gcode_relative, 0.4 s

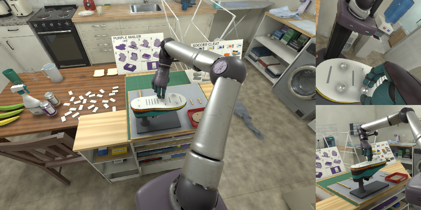R 523 -67 232, 0 0 -100, -79 61 0, 21, tips 15 29 124, 24 65 125, 6 65 125, -10 40 66, -22 39 59. Base. Camera 17 128 770, 62 -20 -76, -31 -95 0

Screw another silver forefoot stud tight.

G91 G1 X0.3 Y0.1 Z-1.1 A0.0 B0.0 C-0.2 S9.9
M100 (thumb) 0.1 0.0 0.1
M100 (index) 0.1 -4.6 0.1
M100 (middle) 0.0 -6.6 0.1
